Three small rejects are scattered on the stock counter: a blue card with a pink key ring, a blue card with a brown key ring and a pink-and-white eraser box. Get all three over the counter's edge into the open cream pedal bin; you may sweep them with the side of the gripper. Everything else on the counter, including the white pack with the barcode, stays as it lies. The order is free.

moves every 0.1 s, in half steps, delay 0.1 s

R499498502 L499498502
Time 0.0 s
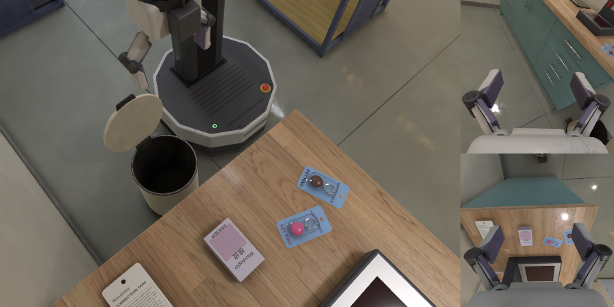C565 R489602328500600500575500566096e429522372 L663634433512532406406472479096e655545517

R504508491495484507500
R509524471488458514500
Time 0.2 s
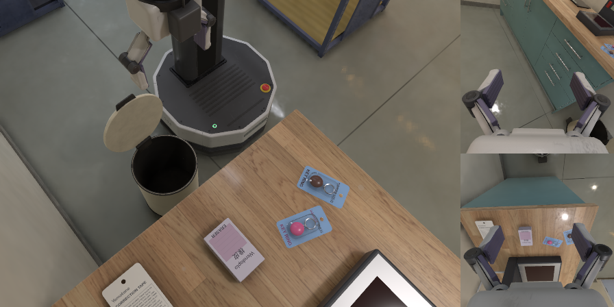C565 R489602327500600500574500567096e429522372 L663634433512532406406472479096e655545517

R517536459484438519500
R519538454482430518500
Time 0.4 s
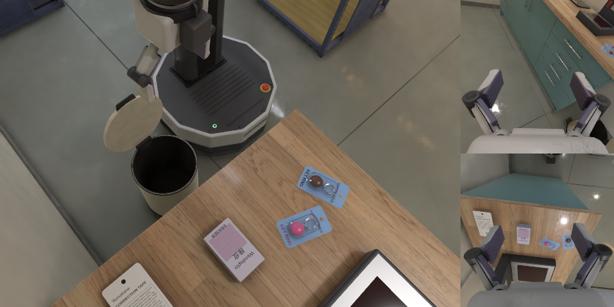C565 R491605324494600494560508580096e435519371 L663634433512532406406473478096e655545517

R517538453480426518500
R514538454481424516500
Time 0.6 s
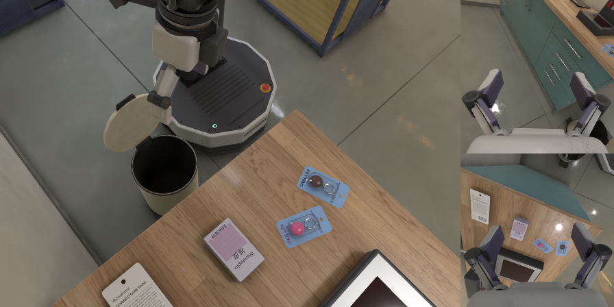C565 R493610318489598486537517591096e442517369 L664634433512532406406472478096e655545517

R514536454482424517500
R516534455484424517488
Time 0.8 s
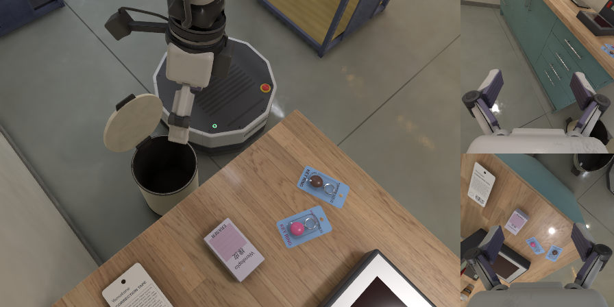C565 R495614313488597477509524597096e447517367 L664634433512532406406472479096e655545517

R521534454484422517500
R523534453484422517500
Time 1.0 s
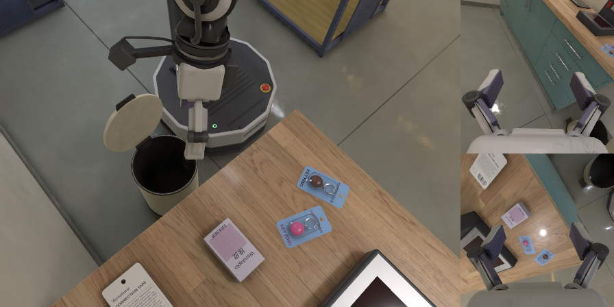C565 R497618308489594469480529594085e451518364 L663634433512532406406472479096e655545517

R524534451482424517500
R524532451482424517500
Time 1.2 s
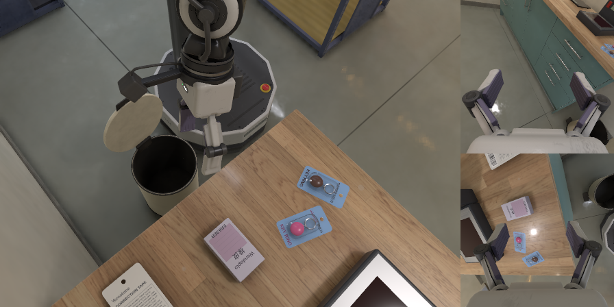C565 R499622303493592462453531583084e454520362 L664634433512532406406472478096e655545517

R525532454482424518500
R527532455482424518500
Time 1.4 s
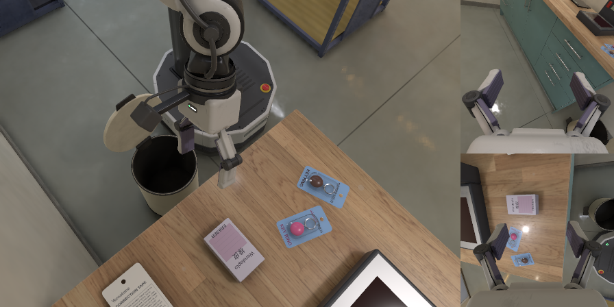C565 R502625298499589455430531565084e456523359 L663634433512532406406472479096e655545517

R527532455482424517500
R526532457482424517500
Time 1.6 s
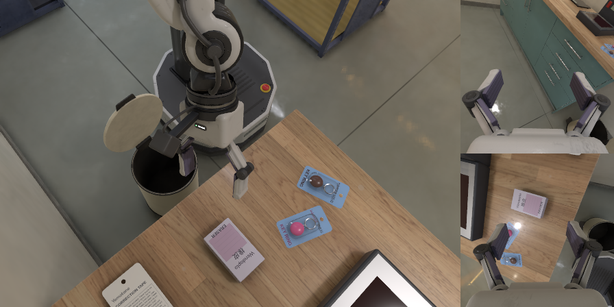C565 R505629293505587450414529541084e459526357 L663634433512532406406472479096e655545517

R526532457481424516500
R525532459481426516500
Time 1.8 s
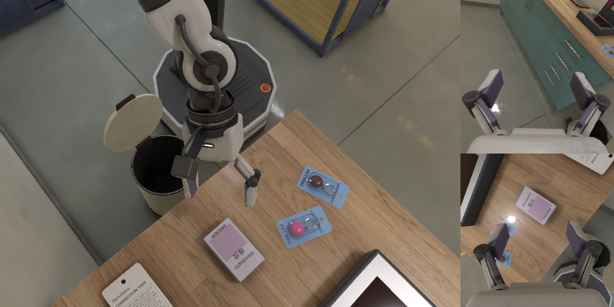C565 R508633288514584448404525514084e460529355 L663634433512532406406472479096e655545517

R524534458481426516500
R523536460480426518500
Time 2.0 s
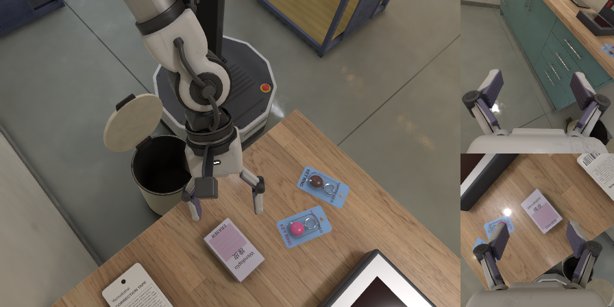C565 R511637284523582448403519487084e461533352 L663634433512532406406472479096e655545517

R519538464480426518500
R516536472482432517500
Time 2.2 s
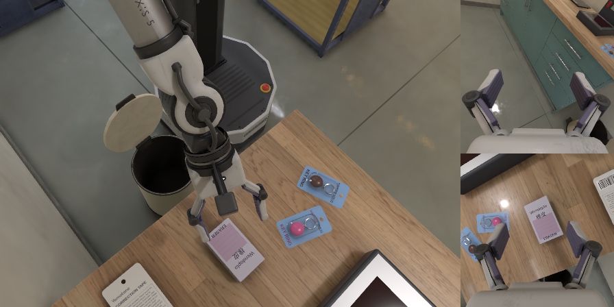C565 R514641279531580449409510460084e463538350 L663634433512532406406472479096e655545517

R508528480487446512500
R502512490493472506500 L498498504
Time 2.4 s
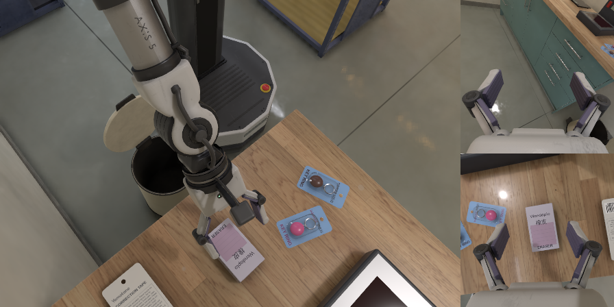C565 R515646277538580453420502439084e465542348 L663634433512532406406472479096e655545517

hold
hold
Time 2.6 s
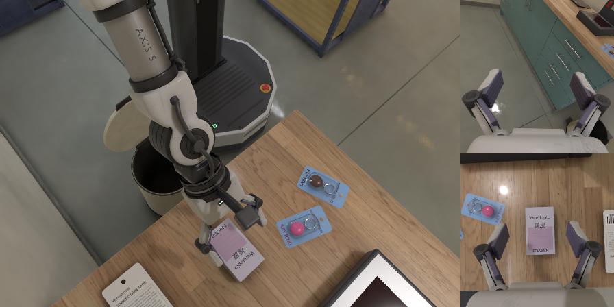C565 R515647276540580455425500434084e466545347 L663634433512532406406472479096e655545518

hold
hold
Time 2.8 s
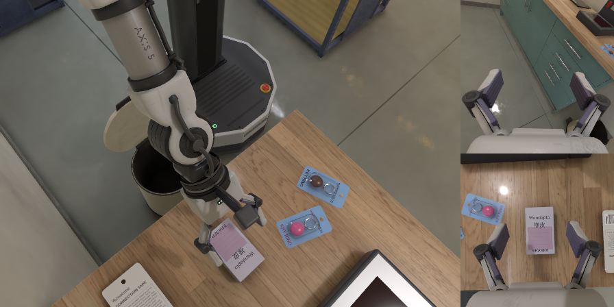C565 R515646276540579454425500434084e466545347 L663634433512532406406472479096e655545518

hold
R498498504
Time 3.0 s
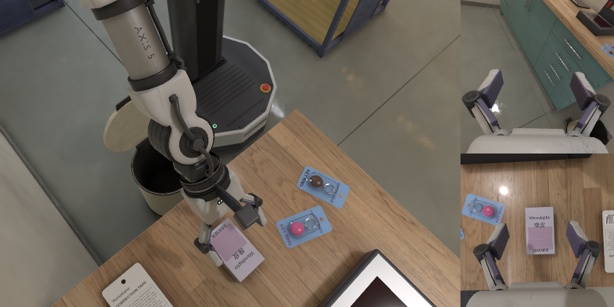C565 R515646276540579454425500434084e466545347 L663634433512532406406472479096e655545518

hold
hold
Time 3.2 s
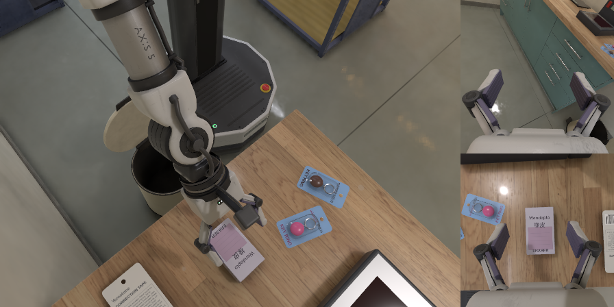C565 R515646276540579454425500434084e466545347 L663634433512532406406472479096e655545518

hold
hold
R498528499503498503500
